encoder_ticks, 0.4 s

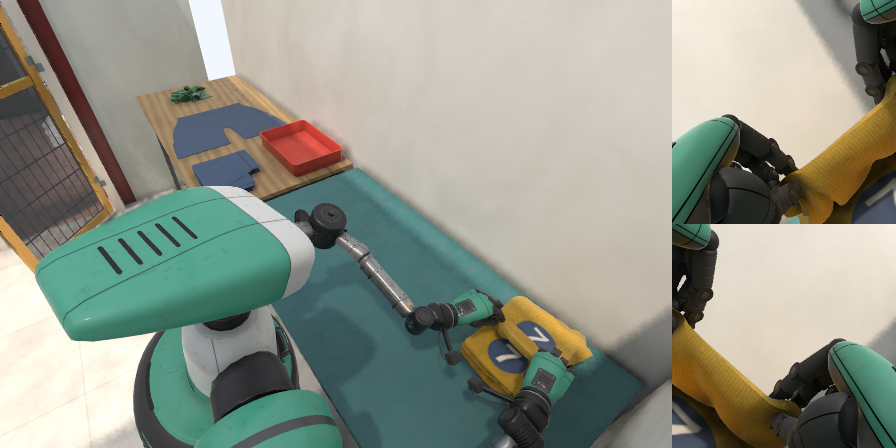R joints 23 23 -7 94 55 -29 -32, 659 -205 925, 67 23 -71, 63 32 71, 2, tips 14 44 122, 23 60 127, 2 60 128, -13 51 122, -27 51 109. L joints 84 15 -104 86 -11 -65 103, 642 -67 923, 70 -8 -71, -70 14 -70, 0, tips 20 -47 122, 24 -61 127, 4 -53 124, -12 -49 122, -28 -51 109. Torso joints 247. Base. Camera 73 -381 1717, 30 69 -66, 91 -42 -2
2312,2311,1970,3123,2674,1718,1680,2,14,44,122,23,60,127,2,60,128,-13,51,122,-27,51,109,3004,2219,865,3031,1928,1309,3222,0,20,-47,122,24,-61,127,4,-53,124,-12,-49,122,-28,-51,109,247,0,0,2048

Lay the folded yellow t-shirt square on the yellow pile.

2253,2328,1975,3158,2699,1751,1659,0,19,73,106,19,35,116,4,45,120,-12,49,121,-27,51,109,2979,2219,850,3057,1889,1270,3241,0,20,-74,107,19,-34,116,5,-46,121,-12,-49,122,-28,-51,109,247,0,0,2048
